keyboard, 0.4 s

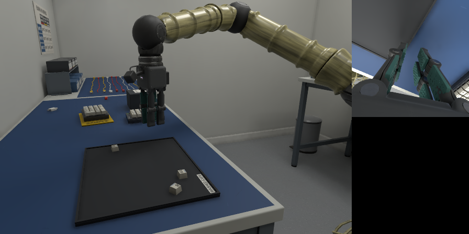R -69 197 658, 0 100 1, -53 -1 85, 24. Camera 1129, 0 28 96, 100 1 0

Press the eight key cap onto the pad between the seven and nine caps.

> d28 f1 s119 q9
